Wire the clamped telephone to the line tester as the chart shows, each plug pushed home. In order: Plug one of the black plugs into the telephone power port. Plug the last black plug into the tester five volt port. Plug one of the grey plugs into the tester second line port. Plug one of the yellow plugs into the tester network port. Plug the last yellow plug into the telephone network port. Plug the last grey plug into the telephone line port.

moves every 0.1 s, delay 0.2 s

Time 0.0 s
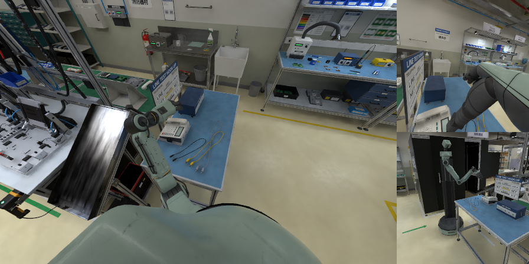C550 R455626393494579561575463555115t519487648i527625649m505626650r484626645e475651286 E539549

hold
Rm500498500
Ri497500500m500477498r500488501
Ri495500500m501448482r500451492
Ri493500499m502436455r502430465
Rm502454450r503441438
Rm502480465r504473445
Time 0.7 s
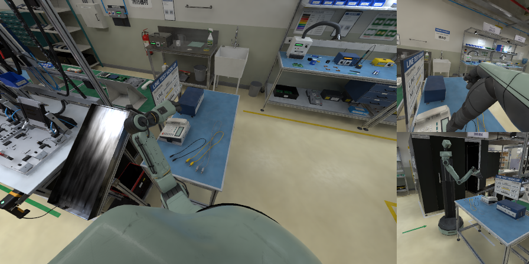C550 R455626393494579561575463555098t519487648i523624649m506585640r483592643e475651286 E539549

hold
Rm500498492r500500491
Ri500501500m500500494
R500506499499498499500t500503501i500497500
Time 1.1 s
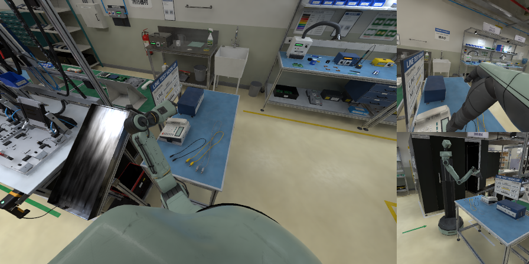C550 R455626393494579561575463555080t520487647i520621650m508552594r487549581e475651286 E539549

R501516498498494498500t500507501i500494500
R502527497497489497500t500510501i500491500
R502537496495484496500t500511500i500490500
R502542496493480496500t500510500i500490500
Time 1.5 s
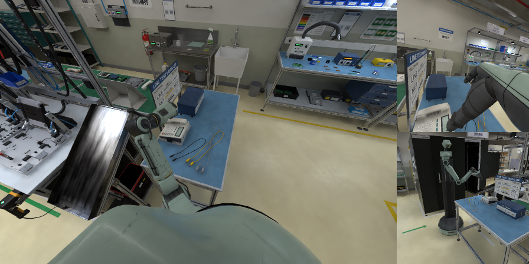C550 R455633392491581558568463563070t520494649i520614650m508553590r487549580e479655283 E539549

R502544495493478495500t500510500i500489498
R501544494493477494500t500510500i500489492
R501542493492477494500t500510495i501490486
R501540493492477495500t501511488i502491483
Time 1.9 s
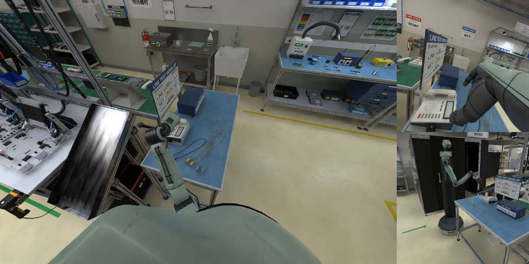C550 R455652390482588544541467585050t520507649i520599647m508553590r487549580e490661274 E539549

R501540492493477495500t501510484i502492488
R501541493493476495500t501507487i501491495
R501540495492476494500t501507491i501490499
R501541497492477494500t501508495i501490500
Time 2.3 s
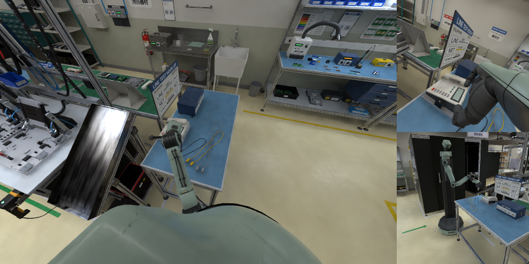C550 R455671386477594525506475597030t521520633i522587630m508553590r487549580e496664269 E539549

R500543498492477494500t501510498i501495500
R500544498492477495500t500508499i500497500
R499545498493478495500t500507500i500498500
R499542498494481495500t500501500
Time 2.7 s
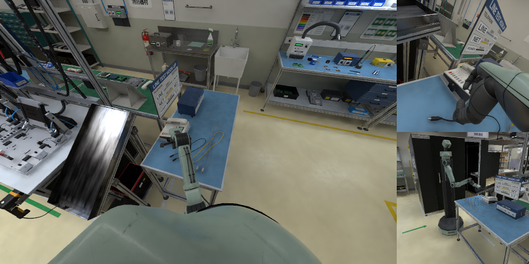C550 R455690384481598506470488595015t522531629i523578631m508553590r487549580e499663273 E539549

R500536498495484496500t500501500i500499500
R500527498496488497500t500502500
R500518498497493498500t500501499i500497499m500500499r500500499
R500509499499497499500t501506497i501493497m500500496r500500497
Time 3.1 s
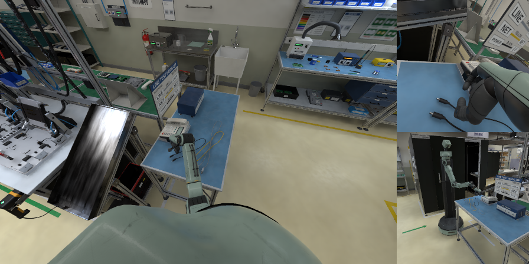C550 R455706382487599494447498585011t522534629i523577631m508553590r487549580e499660279 E539549

R500503500500499500500t500500499i500499500m500500501r500499500
Rt500500501i500503501m500500501r500500501
R501500500m500500502
Rt500500501
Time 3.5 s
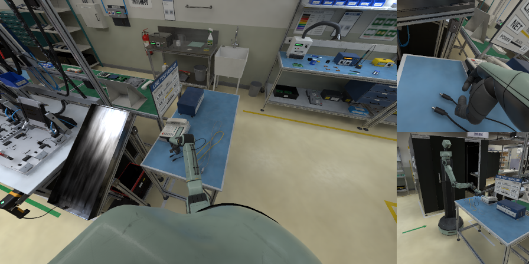C550 R455708382488599493444500583008t522536628i524575630m508552589r487548579e499660280 E539549

R500503499500499500500
R499508497500498500500
R499514496500498500500
R499519495500498500500
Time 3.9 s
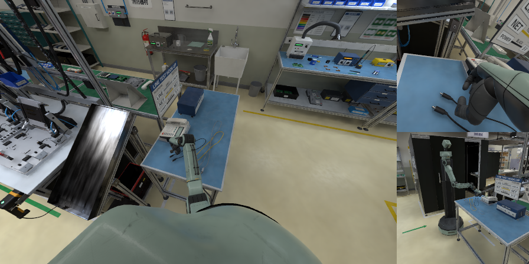C550 R455710381488599492443500582009t522536629i524577630m508552589r487549580e499660280 E539549

R498520496500498500500
R498518498
R499513499
R500509499
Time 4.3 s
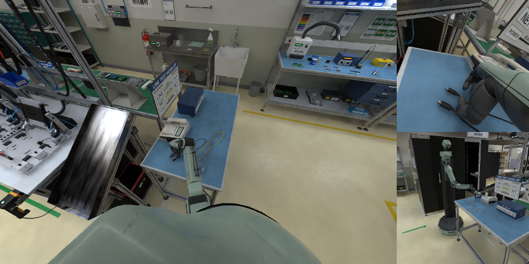C550 R455718380489599492441500580009t522536629i524577630m508552589r487549580e499660279 E539549

R498505498
R496502497
R494500496
R493500495
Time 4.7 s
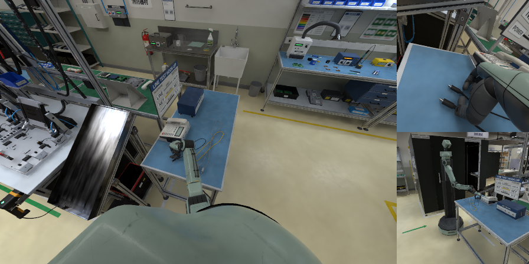C550 R454721379488599492441500581009t522536629i524577630m508552589r487549580e499661278 E539549

R493500495
R494500496
R497500497
Rt500499500
